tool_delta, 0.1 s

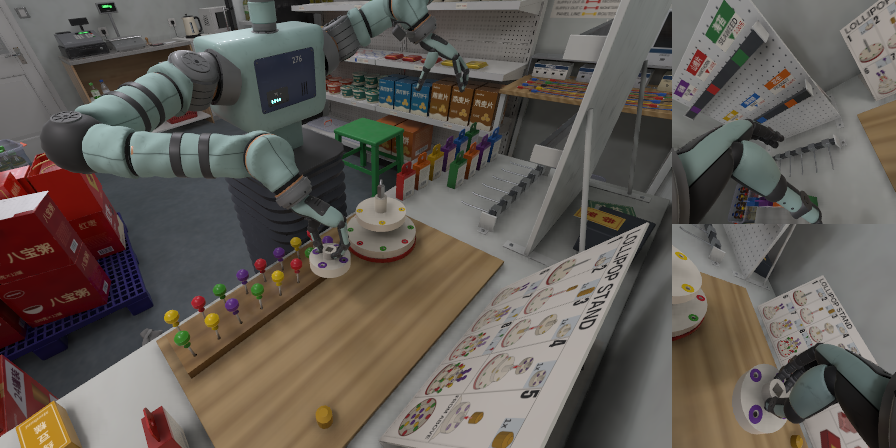R -40 396 443, -3 100 -9, 94 -1 -34, 18, tips 12 22 104, 18 54 106, 3 51 105. L 233 220 804, 0 100 0, -96 0 28, 81, tips 13 10 103, 18 -89 104, 3 -90 105. Base. Camera 577, -4 61 79, 100 7 0

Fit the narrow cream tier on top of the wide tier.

R546508472501500506485t503526491i499481493m501493497 L500500500500500500500 B500500500
